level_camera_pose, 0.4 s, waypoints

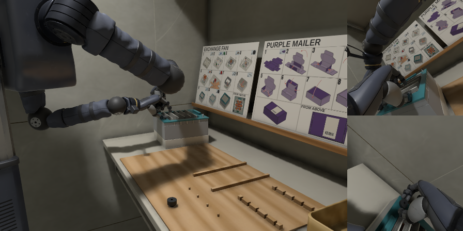R -84 247 1258, 1 100 -1, -49 1 87, 27, tips 15 26 124, 24 68 125, 7 68 125, -10 40 65, -21 39 59. L -36 244 1132, 63 69 36, -59 73 -35, 11, tips 15 -29 124, 15 -66 125, 6 -44 74, -10 -40 66, -21 -40 59. Base. Camera 1189, -1 22 98, 100 3 0
R479562565501600499451501587027t500500500i500500500m500500500r500500500l500500500 L491561533563569536441573465011t500500500i500500500m500500500r500500500l500500500 B500500500

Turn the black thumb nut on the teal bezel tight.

R479562565500600500418500558017t500505500i500495500m500496500r500500501 L491563533562570536440572465031t500520502
